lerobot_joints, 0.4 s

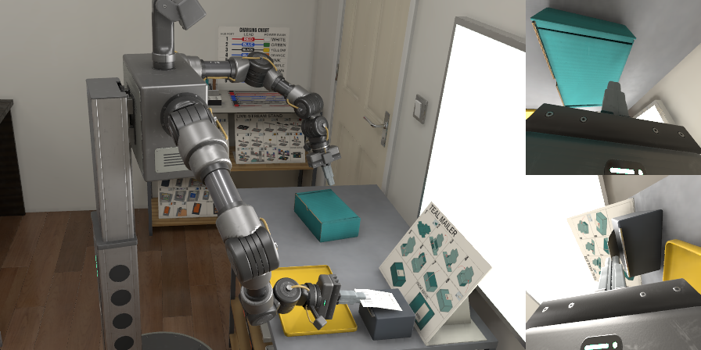R joints 17 66 -93 94 76 -19 -27, 457 -530 899, 98 -16 -12, -12 2 -99, 0. L joints 89 13 -114 74 -44 0 62, 652 57 939, 25 -31 -92, 97 1 26, 0. Torso joints 824. Base. Camera -245 -1581 1821, 33 84 -43, 94 -34 5
{"right_j1.pos": 17.3, "right_j2.pos": 65.6, "right_j3.pos": -93.0, "right_j4.pos": 94.4, "right_j5.pos": 76.0, "right_j6.pos": -19.2, "right_j7.pos": -26.6, "right_grip.pos": 0, "left_j1.pos": 88.9, "left_j2.pos": 12.6, "left_j3.pos": -113.5, "left_j4.pos": 73.6, "left_j5.pos": -43.9, "left_j6.pos": 0.4, "left_j7.pos": 61.8, "left_grip.pos": 0, "t1.pos": 824.1, "forward.pos": 0.0, "left.pos": 0.0, "turn_left.pos": 0.0}

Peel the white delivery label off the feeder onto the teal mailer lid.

{"right_j1.pos": 13.2, "right_j2.pos": 67.8, "right_j3.pos": -84.1, "right_j4.pos": 110.1, "right_j5.pos": 74.0, "right_j6.pos": -22.2, "right_j7.pos": -40.3, "right_grip.pos": 0, "left_j1.pos": 88.9, "left_j2.pos": 12.7, "left_j3.pos": -113.5, "left_j4.pos": 73.8, "left_j5.pos": -44.0, "left_j6.pos": 0.3, "left_j7.pos": 61.9, "left_grip.pos": 0, "t1.pos": 823.6, "forward.pos": 0.0, "left.pos": 0.0, "turn_left.pos": 0.0}
